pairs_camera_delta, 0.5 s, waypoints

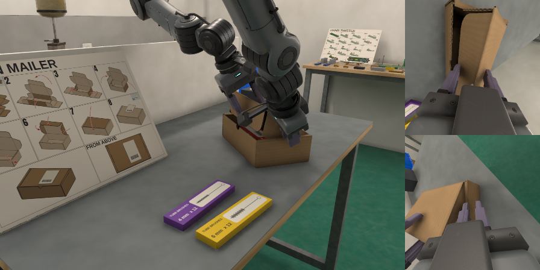R 212 4 779, 33 52 79, 37 70 -61, 17. L 131 -74 875, 46 78 43, 84 -54 7, 57. Base. Camera 1099, 1 -94 -34

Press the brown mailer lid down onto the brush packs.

R: position x=-9 y=-15 z=-23 rotation rx=-1.3 ry=+0.5 rz=+0.0 grip=-1 | L: position x=-9 y=+21 z=+6 rotation rx=-3.5 ry=-4.6 rz=+12.1 grip=-1 | base forward=+0 left=+0 turn_left=+0.0
